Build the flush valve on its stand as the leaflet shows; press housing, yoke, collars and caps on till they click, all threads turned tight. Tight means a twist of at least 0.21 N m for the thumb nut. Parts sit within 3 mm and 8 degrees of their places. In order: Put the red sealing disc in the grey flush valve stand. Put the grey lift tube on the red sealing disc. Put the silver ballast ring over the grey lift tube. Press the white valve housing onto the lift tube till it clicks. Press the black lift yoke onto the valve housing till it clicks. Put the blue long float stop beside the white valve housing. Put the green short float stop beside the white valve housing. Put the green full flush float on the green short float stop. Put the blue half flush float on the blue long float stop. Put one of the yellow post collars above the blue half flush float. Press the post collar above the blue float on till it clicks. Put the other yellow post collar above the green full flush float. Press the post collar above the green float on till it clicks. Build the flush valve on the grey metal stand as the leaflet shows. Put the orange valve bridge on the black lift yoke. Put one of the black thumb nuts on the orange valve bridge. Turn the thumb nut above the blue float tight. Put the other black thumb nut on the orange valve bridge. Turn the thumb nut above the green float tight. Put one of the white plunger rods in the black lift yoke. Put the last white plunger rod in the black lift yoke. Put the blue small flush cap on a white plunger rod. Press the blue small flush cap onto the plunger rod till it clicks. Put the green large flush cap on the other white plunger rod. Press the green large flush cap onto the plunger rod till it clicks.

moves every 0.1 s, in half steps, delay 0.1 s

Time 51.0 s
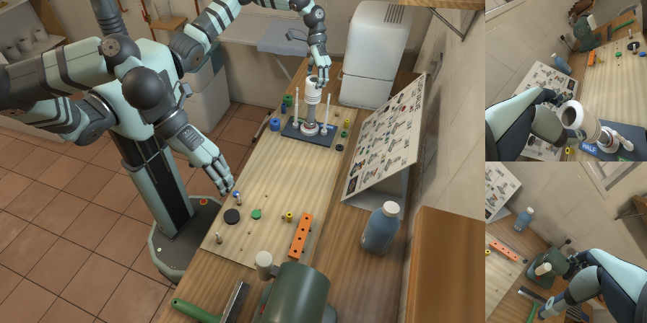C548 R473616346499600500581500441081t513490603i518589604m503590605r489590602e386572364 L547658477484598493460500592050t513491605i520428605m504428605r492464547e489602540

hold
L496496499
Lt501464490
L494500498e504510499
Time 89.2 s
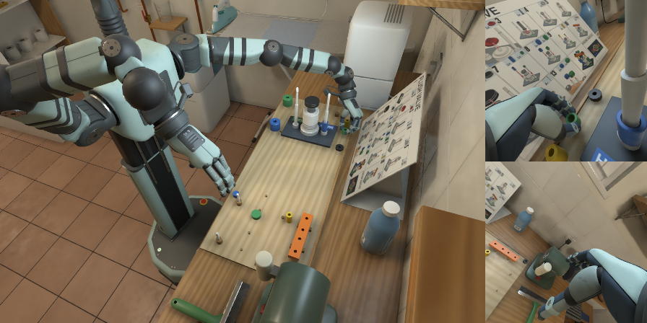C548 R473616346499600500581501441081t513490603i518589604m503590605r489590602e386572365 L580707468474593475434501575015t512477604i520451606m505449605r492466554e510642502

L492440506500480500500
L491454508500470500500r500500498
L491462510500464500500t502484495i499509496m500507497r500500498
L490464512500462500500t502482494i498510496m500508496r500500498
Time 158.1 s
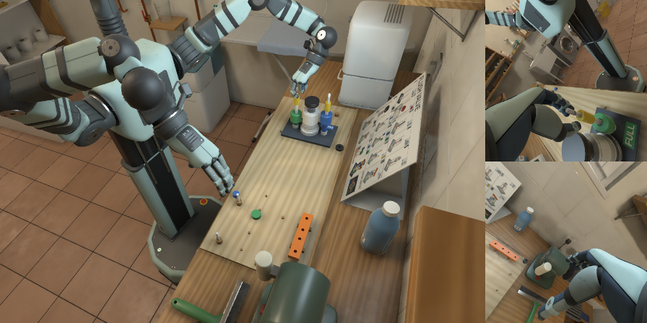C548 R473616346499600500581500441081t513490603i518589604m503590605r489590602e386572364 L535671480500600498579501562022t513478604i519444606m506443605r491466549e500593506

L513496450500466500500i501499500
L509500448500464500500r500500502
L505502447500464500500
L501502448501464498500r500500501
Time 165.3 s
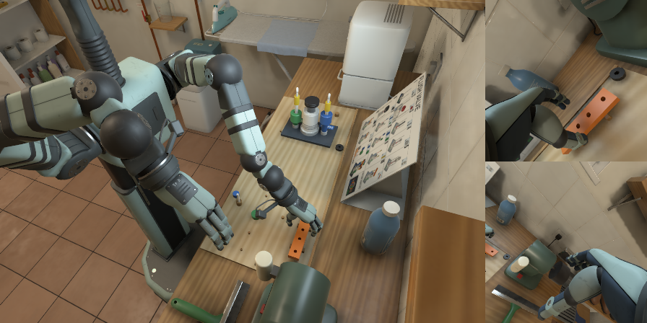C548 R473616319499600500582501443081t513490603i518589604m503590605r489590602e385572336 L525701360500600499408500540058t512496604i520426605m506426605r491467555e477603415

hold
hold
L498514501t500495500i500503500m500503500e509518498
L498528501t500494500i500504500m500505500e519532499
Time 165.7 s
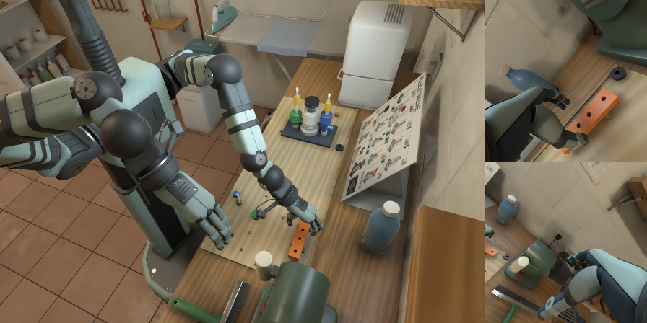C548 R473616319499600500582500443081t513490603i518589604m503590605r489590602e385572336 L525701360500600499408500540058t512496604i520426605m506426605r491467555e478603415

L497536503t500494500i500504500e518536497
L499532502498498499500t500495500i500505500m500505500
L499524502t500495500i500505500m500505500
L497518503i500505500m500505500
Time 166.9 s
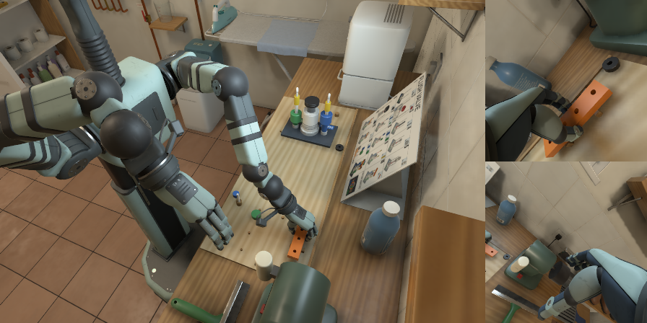C548 R473616319499600500582500443081t513490603i518589604m503590605r489590602e385572336 L524711360500600499408501540029t513483605i520442606m506441606r491467555e481611413

Lt502480495i499508497m499510496r500500497
Lt502478494i499510497m499511496
L499494504t502478494i499511497m500512496r500500498
L499476504501500498500m500511496r500500498
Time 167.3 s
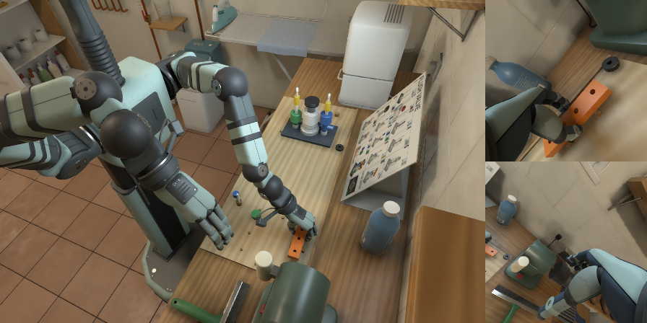C548 R473616319499600500582500443081t513490603i518589604m503590605r489590602e385572336 L524711360500600499408501540027t513482604i520442605m505442605r491466553e481611413

L501454504501498498500r500500498
L500436513498490499500r500500498
L503426526498480499500
L510428551500472500500r500499498
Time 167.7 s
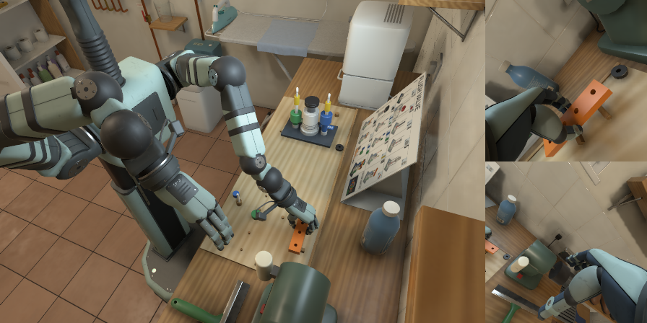C548 R473616319499600500582501443081t513490603i518589604m503590605r489590602e385572336 L525699363501600498406502533027t513482604i520443605m506442605r491466550e479601416

L514436573502466501500
L518446589500464500500
L518452593500466500500r500499498
L519456597500464500500
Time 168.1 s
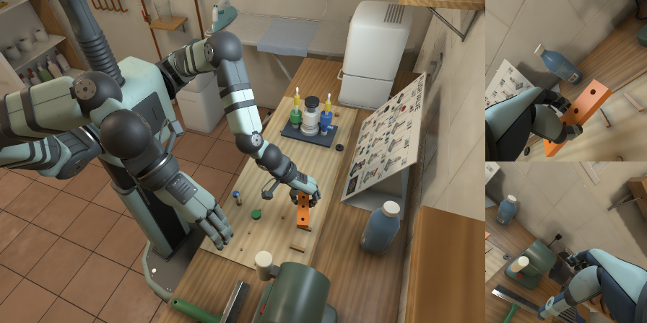C548 R473616319499600500582501443081t513490603i518589604m503590605r489590602e385572336 L528688377501600499401502511027t513482604i520443605m506442605r491465549e479593422

L519460597502464501500
L519462597502464501500
L519464599500464500500
L519466599500464500500
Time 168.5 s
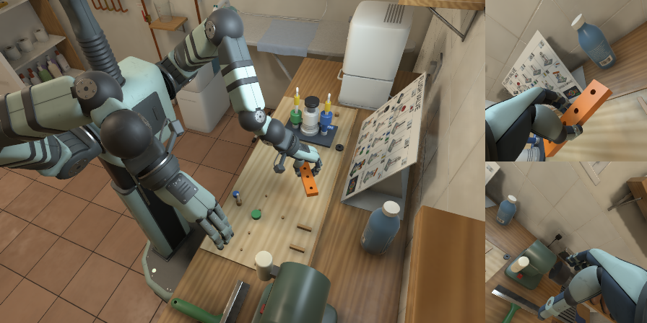C548 R473616319499600500582501443081t513490603i518589604m503590605r489590602e385572336 L531680397501600499401501485027t513482604i520443605m506442605r491465547e480584432

L519466599500464500500
L519468597501464502500
L519468599502464501500
L519468599500464500500
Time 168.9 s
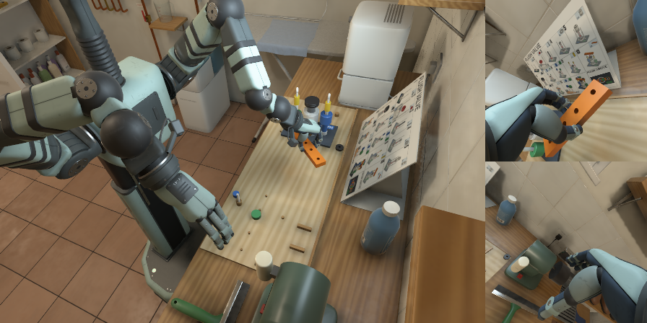C548 R473616319499600500582501443081t513490603i518589604m503590605r489590602e385572336 L536673421501600500410500457027t513482604i520443605m506442605r491465547e481577446

L519470599500464500500
L520470602500464500500
L519470599502464501500
L517470597502464501500
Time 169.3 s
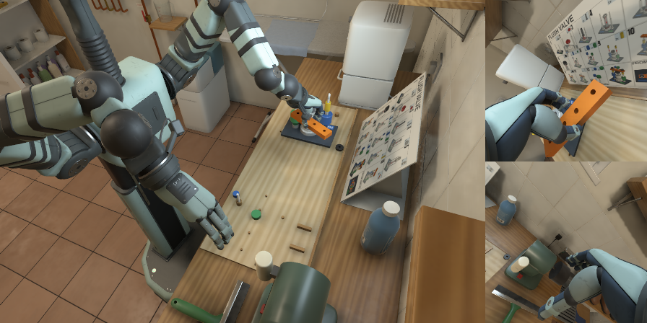C548 R473616319499600500582501443081t513490603i518589604m503590605r489590602e385572336 L539668439500600499422500437027t513482604i520443605m506442605r491465547e481574454

L519470597500464500500
L519472599500464500500e508504544
L518474601502464499500
L518478595502466499500
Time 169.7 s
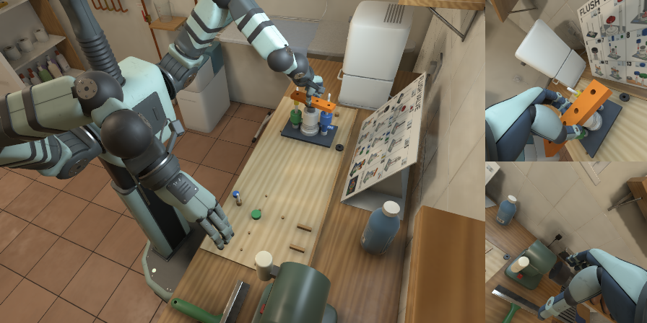C548 R473616319499600500582501443081t513490603i518589604m503590605r489590602e385572336 L543662460500600500441500419027t513482604i520443605m506442605r491465547e481573464

L515484584500470500500
L510500564500480500500
L506512543
L501512523
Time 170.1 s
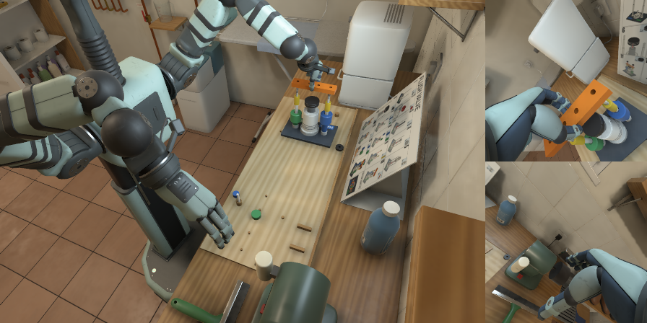C548 R473616319499600500582500443081t513490603i518589604m503590605r489590602e385572336 L547661476500600500457500410027t513482605i520443605m506442605r491465547e483575470

hold
L496498499500498500500
hold
hold
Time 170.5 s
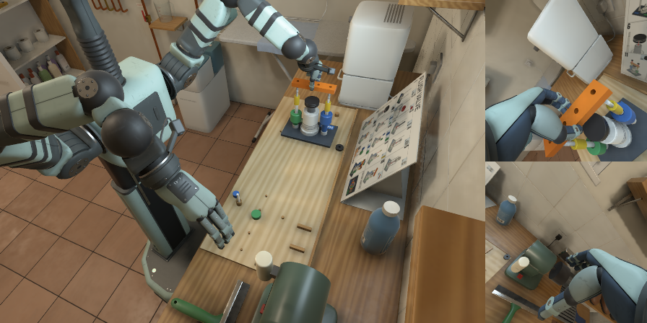C548 R473616319499600500582500443081t513490603i518589604m503590605r489590602e385572336 L547662478500600500458500409027t513482605i520443605m506442605r491465547e484576472

hold
hold
hold
L496498499
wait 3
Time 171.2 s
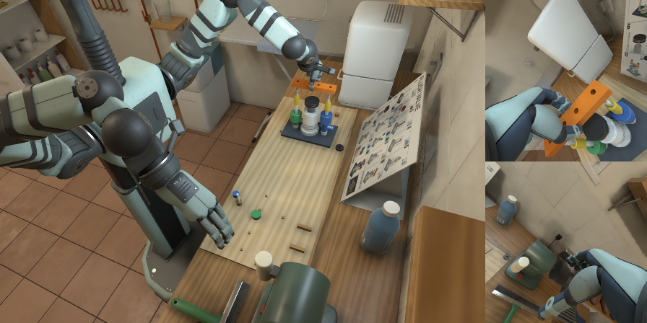C548 R473616319499600500582500443081t513490603i518589604m503590605r489590602e385572336 L547662478500600500458500409027t513482605i520443605m506442605r491465547e484576471

L494500498500502500500
L493502496
L494506498500502500500
L496510499
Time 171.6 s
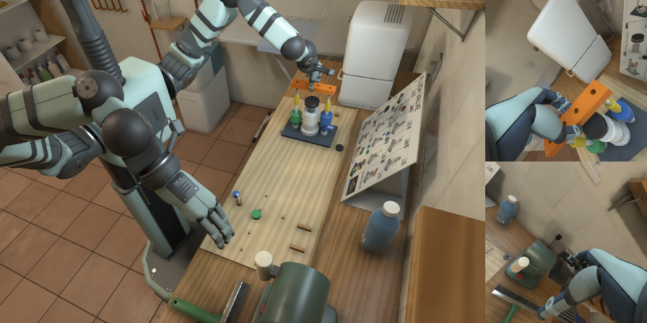C548 R473616319499600500582500443081t513490603i518589604m503590605r489590602e385572336 L546663477500600501457500410027t513482605i520443605m506442605r491465547e484576471

L498512501
L498512501
hold
hold
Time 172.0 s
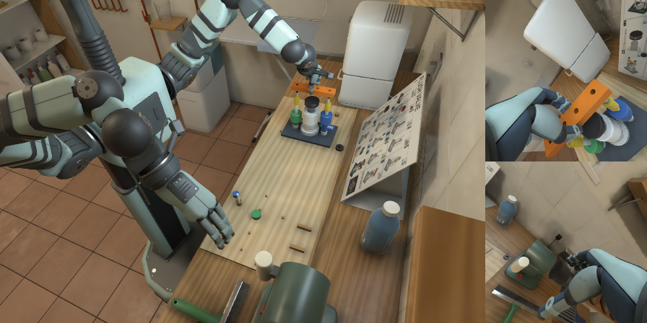C548 R473616319499600500582501443081t513490603i518589604m503590605r489590602e385572336 L546665477500600501457500410027t513482605i520443605m506443605r491465547e485577471

hold
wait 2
L498510501
L498524501
L498528501
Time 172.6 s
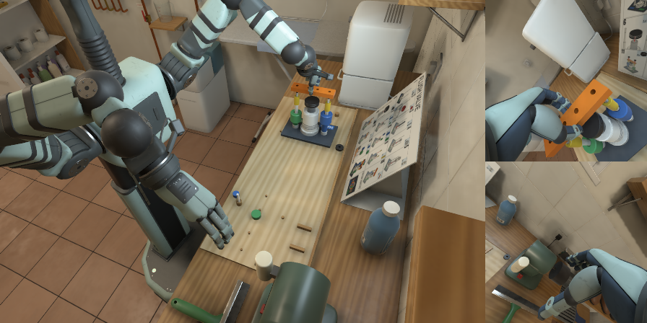C548 R473616319499600500582500443081t513490603i518589604m503590605r489590602e385572336 L546667477500600501457500410027t513482605i520443605m506443605r491465547e485577471

L498524501
L498522501
L498518501t502477493m499510497r500499499
L498510501
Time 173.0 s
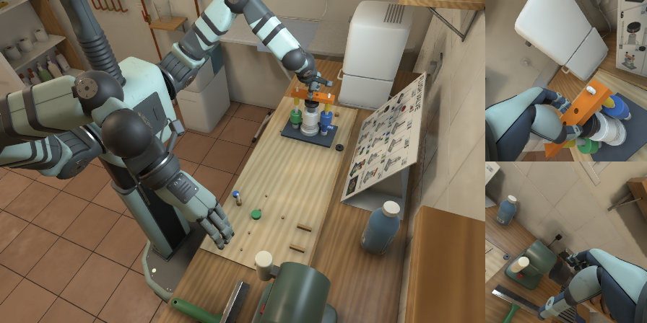C548 R473616319499600500582501443081t513490603i518589604m503590605r489590602e385572336 L546673477499600500457500410027t513482605i520443605m506443605r491465547e488580471

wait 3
L498498501t501483495i499508498m500508497
Lt500494499i499503499m500503499
L498496501t500501500i500499500m500499500
L498492501
L499482502i500499500m500499500
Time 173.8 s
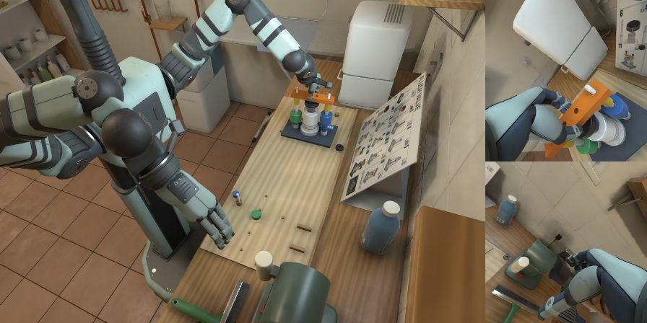C548 R473616319499600500582501443081t513490603i518589604m503590605r489590602e385572336 L546673477499600500457500410029t513483605i520442605m505442606r491464546e489580471

L501470502t500500499i500499500m500499500
L513462504t500502500i500497500m500497500
L527460502t500505500i500493500m500493500r500501503
L547468489500502500500t500508500i500490500m500490499r500502505
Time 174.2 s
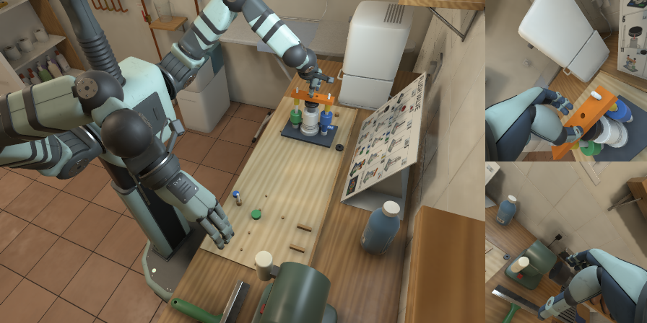C548 R473616319499600500582500443081t513490603i518589604m503590605r489590602e385572336 L548668478500600501457500410032t513484604i520440605m505440606r491464546e487579471

L565478471t500510500i500489500m500489500r500502506
L573492451500502500500t500506500r500502505
L570504433r500501504
L558524423499504498500m500498500r500500503
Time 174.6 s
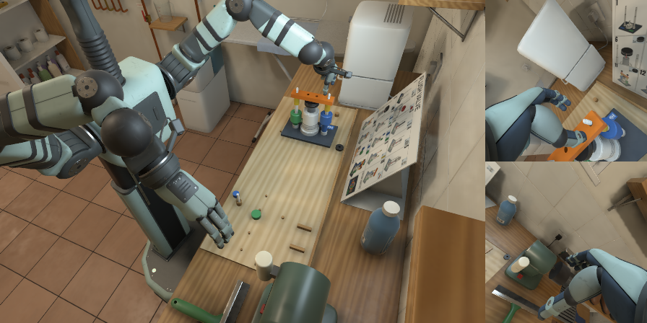C548 R473616319499600500582500443081t513490603i518589604m503590605r489590602e385572336 L561663473499600501456500410052t512494604i520429605m505429606r491466552e491584462

L542544423
L524564434
L509582448498502499500
L499594466
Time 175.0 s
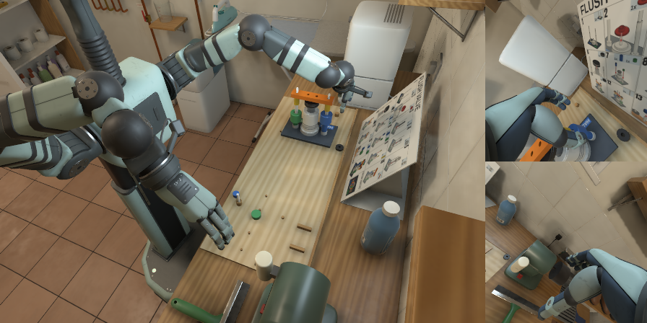C548 R473616319499600500582500443081t513490603i518589604m503590605r489590602e385572336 L572674456500600501455501411055t512494604i520428605m505427606r491466555e498601446

L495598480498504499500
L493592489
L493586496
L496572499
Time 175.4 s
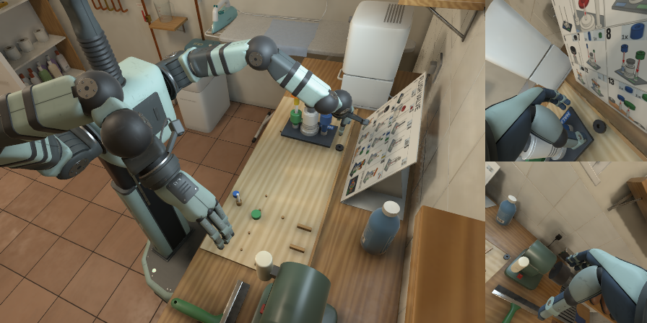C548 R473616319499600500582500443081t513490603i518589604m503590605r489590602e385572336 L571695451500600500453500412055t512494604i520427605m505427606r491466555e502613444

L496554499
L496528501501502498500
hold
hold
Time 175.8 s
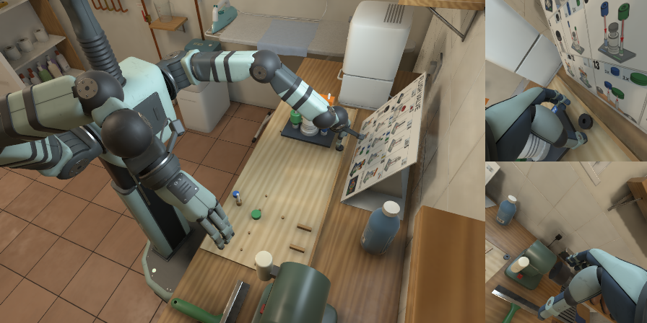C548 R473616319499600500582501443081t513490603i518589604m503590605r489590602e385572336 L571705451500600500452500412055t512494604i520427605m505427606r491466555e503618443

L498496501
L498500501t500498500i500502500m500502500
L499512502t500495500i500505500m500505500
L499526504t500495500
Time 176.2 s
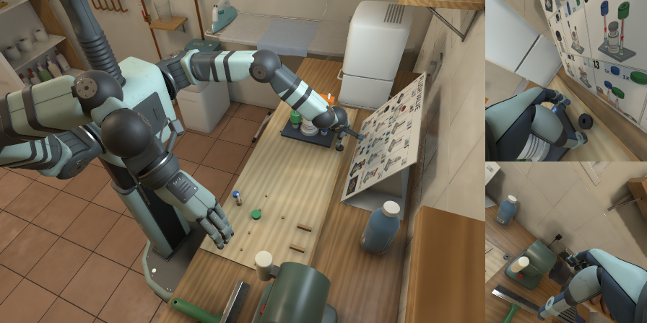C548 R473616319499600500582500443081t513490603i518589604m503590605r489590602e385572336 L571705451501600500452500412054t512494604i520428605m505427606r491466555e503618443

L497534503500498500500t500495500i500505500m500505500
L498532501t500495500i500505500m500506500
L498524501i500505500m500506500
L498516501t500496500i500505500m500506500
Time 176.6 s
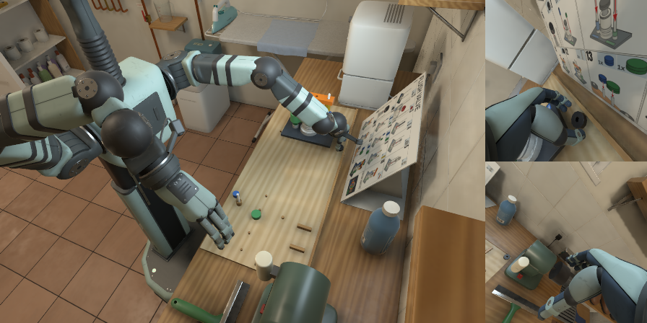C548 R473616319499600500582501443081t513490603i518589604m503590605r489590602e385572336 L571711452500600500453500412043t513489604i520434605m505433606r491466555e503624442

L496510501t500496500i500505500m500506500
L496506501t500496500i500505500m500506500
Lt500496500i500505500m500506500
L498500501t500496500i500505500m500506500
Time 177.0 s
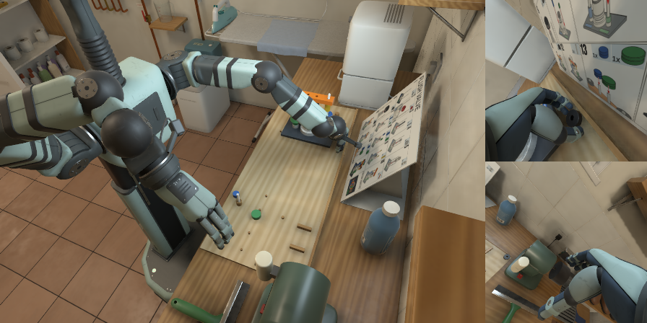C548 R473616319499600500582500443081t513490603i518589604m503590605r489590602e385572336 L571714452501600500453500412031t513484604i520440605m505441606r491466555e503626442

Lt500496500i500505500m500506500
Lt500498500i500505500
Lt500501500m500500499
Lt500491498i499503499m500505498
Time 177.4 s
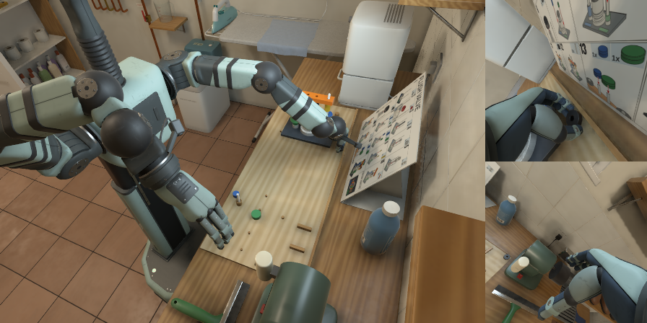C548 R473616319499600500582500443081t513490603i518589604m503590605r489590602e385572336 L571714452501600500453500412024t513482605i520445606m505446606r491466555e503627442

Lt501482496i498506498m499508497r500500497
Lt502479494i498507497m499509496
Lt502484496i499506498m500507497
Lt502484496i499508498m500508497r500500498
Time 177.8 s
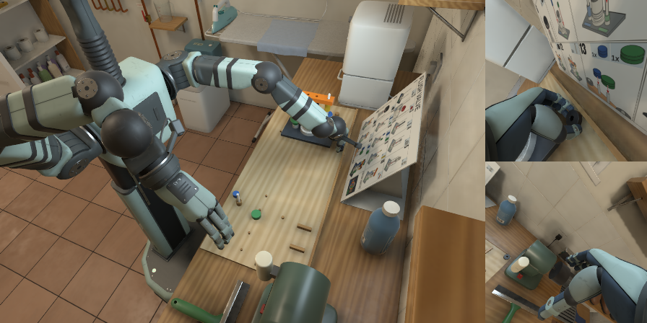C548 R473616319499600500582501443081t513490603i518589604m503590605r489590602e385572336 L571714452501600500453500412022t512480604i520445605m505447606r491466553e503627442

L498494501r500500498
L497476503t501485496r500500498
L497456503
L497438503r500499498
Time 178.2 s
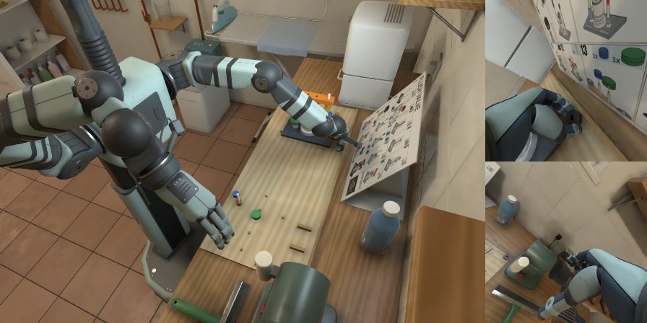C548 R473616319499600500582501443081t513490603i518589604m503590605r489590602e385572336 L571713452500600500453500412022t513480604i520445606m505447606r491466551e503625442

L497426503
L497412503
L495402503r500499498
L494398505
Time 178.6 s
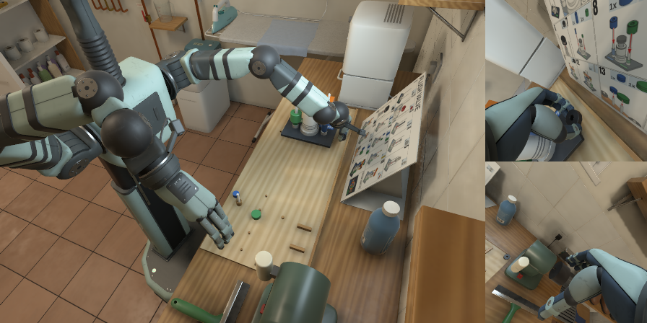C548 R473616319499600500582501443081t513490603i518589604m503590605r489590602e385572336 L572697452501600500453500412022t513480604i520445606m505447606r491465549e502613444

L493398508
L490396514
L484402520
L477412537
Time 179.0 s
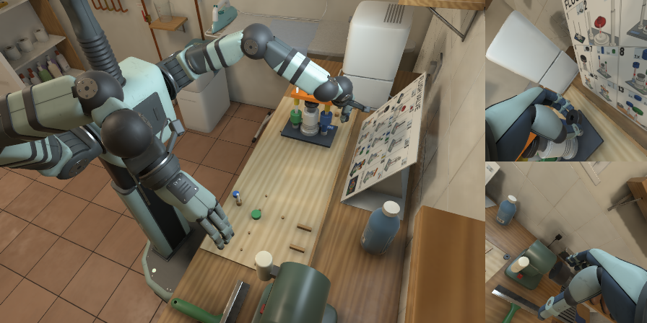C548 R473616319499600500582501443081t513490603i518589604m503590605r489590602e385572336 L571676453501600500453500412022t513480604i520445606m505447606r491464547e498599446

L468426553
L462450564
L462476566t500483495i499510497m500509496
L467498557t500482495m500510496
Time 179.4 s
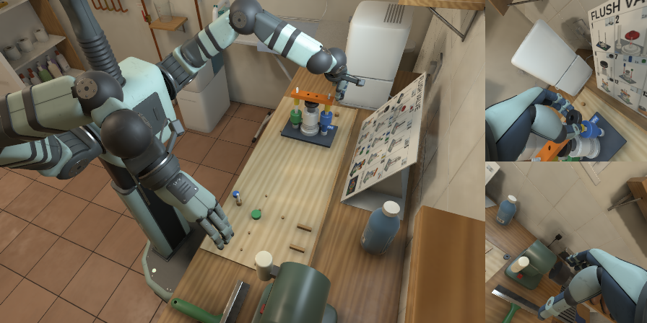C548 R473616319499600500582501443081t513490603i518589604m503590605r489590602e385572336 L565661463501600500453500412022t513480604i520445606m505447606r491464547e491585455

L475510541t501480494i499511496
L487508521t502479493m499511495
L494502505
hold
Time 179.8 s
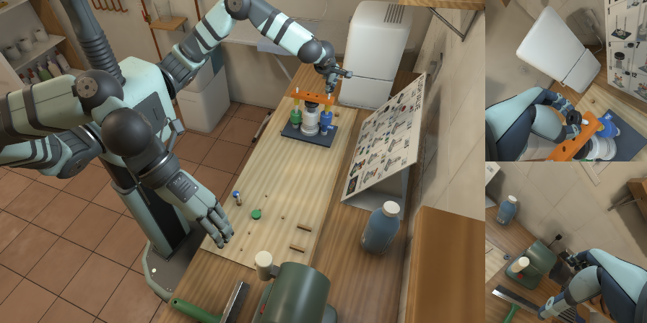C548 R473616319499600500582500443081t513490603i518589604m503590605r489590602e385572336 L559662472500600500453500412021t511480604i521446605m505447605r491464547e489581464

hold
L496500501
L496504501
L498506501
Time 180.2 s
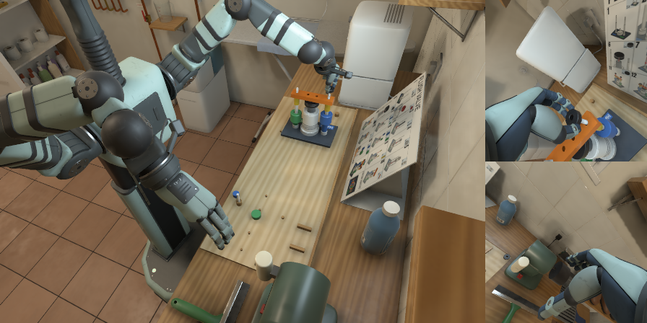C548 R473616319499600500582501443081t513490603i518589604m503590605r489590602e385572336 L559662472500600500453500412020t511479604i521445605m504447605r491464547e489581464

L498508501
L498510499
L496510499t504479494i497512496m501510496
L496506501
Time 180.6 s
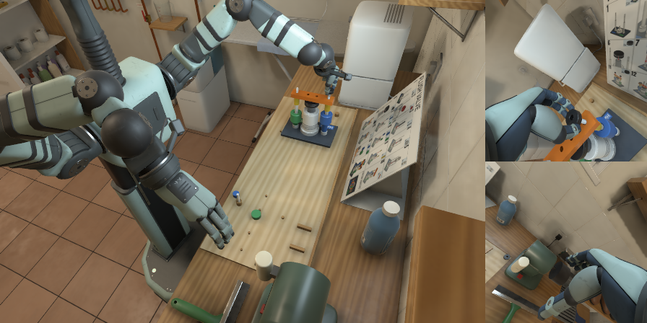C548 R473616319499600500582500443081t513490603i518589604m503590605r489590602e385572336 L559664472500600500453500412020t511479604i521446605m504447605r491464547e490582464

L498506501498502499500
L498506499
hold
hold
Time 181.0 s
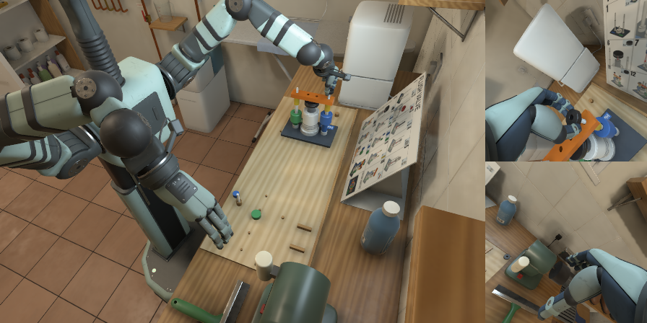C548 R473616319499600500582500443081t513490603i518589604m503590605r489590602e385572336 L559664472501600499452500412021t512479604i520446605m506447605r491464547e490582465

L499494502
L497486503
L497482503
L497484503
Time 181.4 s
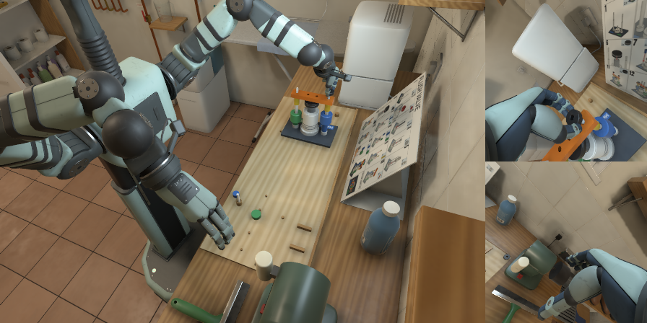C548 R473616319499600500582501443081t513490603i518589604m503590605r489590602e385572336 L560664471500600499452499412021t513480604i520446605m506448605r491464547e490582465

hold
hold
hold
L496498499
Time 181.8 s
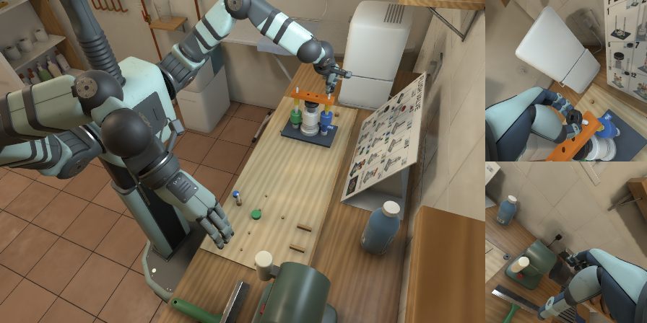C548 R473616319499600500582500443081t513490603i518589604m503590605r489590602e385572336 L560662472501600499452500412021t513480604i520446605m506448605r491464547e489581465

hold
hold
L496498501
hold
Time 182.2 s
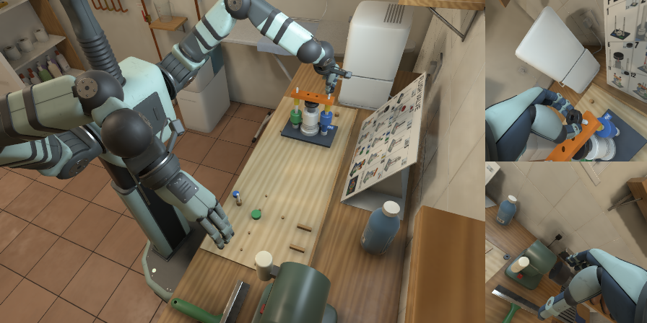C548 R473616319499600500582500443081t513490603i518589604m503590605r489590602e385572336 L559662472501600499452499412021t513480604i520446605m506448605r491464547e489581464

hold
L496500499
L497504497502498501500
L498506499
L498506499
L498506501
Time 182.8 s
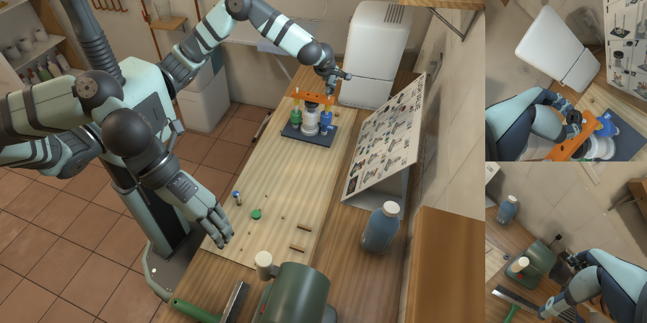C548 R473616319499600500582500443081t513490603i518589604m503590605r489590602e385572336 L559663471500600500453500412021t513480604i520446605m506448605r491464547e490582463

L496510501
hold
hold
hold
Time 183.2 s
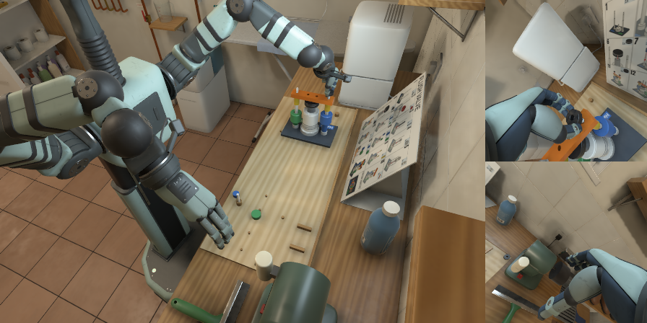C548 R473616319499600500582500443081t513490603i518589604m503590605r489590602e385572336 L559665471500600500453500412021t513480604i520446605m506448605r491464547e490582464

L498504501t501478494m499509497
L497508503
L497512503
L497510503
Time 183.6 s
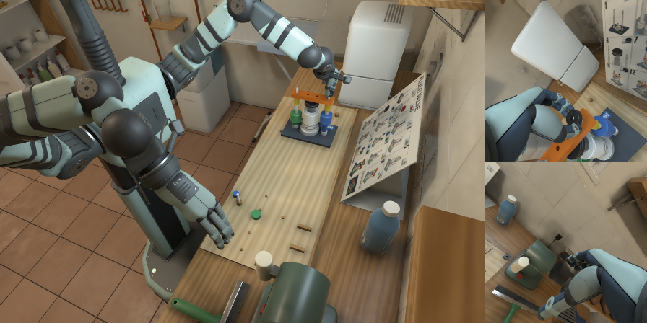C548 R473616319499600500582500443081t513490603i518589604m503590605r489590602e385572336 L559666471500600500453500412021t513480604i520446605m505448606r491464547e491583464

L497506503
hold
hold
L498500501500510500500t502475491i498513496m500510495
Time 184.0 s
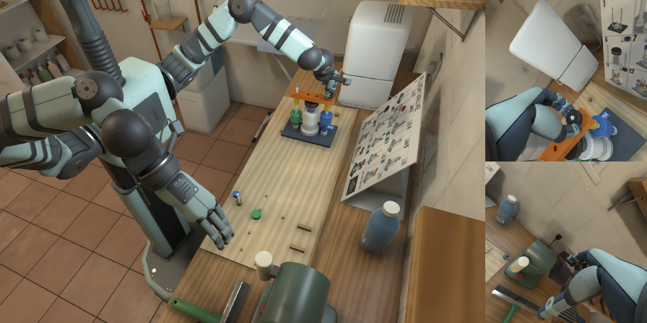C548 R473616319499600500582501443081t513490603i518589604m503590605r489590602e385572336 L559667471500600500453500412021t513480605i520446605m505448606r491464547e491583464

L496500499500518500500t502474491
L497500497500522500500
L499500498500528500500i498514495
L499500498499558502500
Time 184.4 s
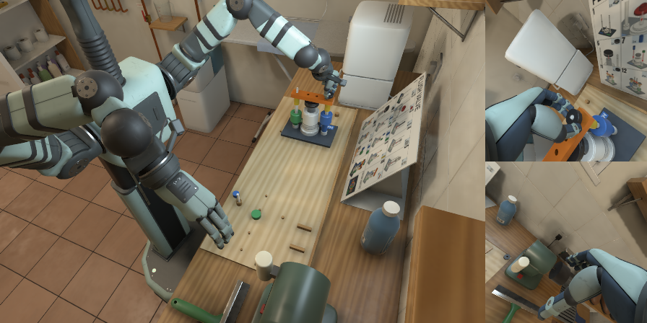C548 R473616319499600500582500443081t513490603i518589604m503590605r489590602e385572336 L559668471500600500442500419020t513479604i520445605m505447605r491464547e490582466

L498500499499592502500
L496500499498608499500e467484613
L496500499498612499500
L496500499500610500500
